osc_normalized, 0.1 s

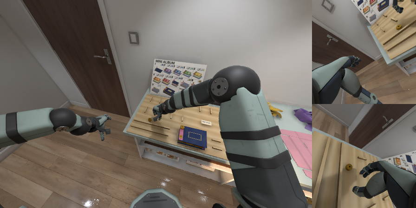R 562 -40 73, -1 0 -100, 90 44 -1, 36, tips 13 15 104, 20 64 105, 5 64 105, -8 33 55. L 457 247 117, -1 1 -100, -100 -1 1, 81, tips 13 25 94, 18 -104 95, 4 -105 96, -11 -105 93. Base. Camera 136 -4 616, 71 -4 -71, -6 -100 0

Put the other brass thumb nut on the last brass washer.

[0.033, 0.059, -0.006, 0.006, -0.002, 0.201, 0.10, 0.000, 0.000, 0.000, 0.000, 0.000, 0.000, 0.000, 0.000, 0.000, 0.000, 0.000, 0.000, 0.000, 0.000, 0.000, 0.000, 0.000, 0.000, -1.00, 0.000, 0.000, 0.000, 0.000, 0.000, 0.000, 0.000, 0.000, 0.000, 0.000, 0.000, 0.000, 0.000, 0.000, 0.000]
